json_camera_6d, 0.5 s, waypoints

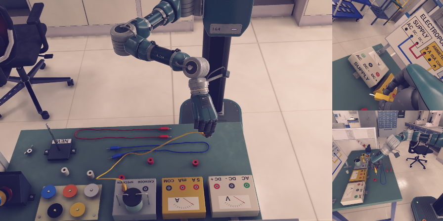R 134 73 1106, -5 78 62, 30 60 -74, 0, tips 15 36 124, 16 59 125, 7 44 65, -10 41 58, -21 40 53. Base. Camera 1039, -4 -66 -75
{"arm": {"position": [0.134, 0.073, 1.106], "rotation": [0.952, -0.154, 0.265, 0.303, 0.603, -0.738], "gripper": 0.000, "thumb": [0.015, 0.036, 0.124], "index": [0.016, 0.059, 0.125], "middle": [0.007, 0.044, 0.065], "ring": [-0.010, 0.041, 0.058], "little": [-0.021, 0.040, 0.053]}, "base": [0.000, 0.000, 0.000]}

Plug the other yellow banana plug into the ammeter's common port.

{"arm": {"position": [0.087, 0.109, 1.054], "rotation": [0.828, 0.041, 0.560, 0.439, 0.574, -0.691], "gripper": 0.000, "thumb": [0.017, 0.049, 0.120], "index": [0.018, 0.046, 0.121], "middle": [0.007, 0.045, 0.064], "ring": [-0.010, 0.043, 0.056], "little": [-0.022, 0.042, 0.051]}, "base": [0.000, 0.000, 0.000]}
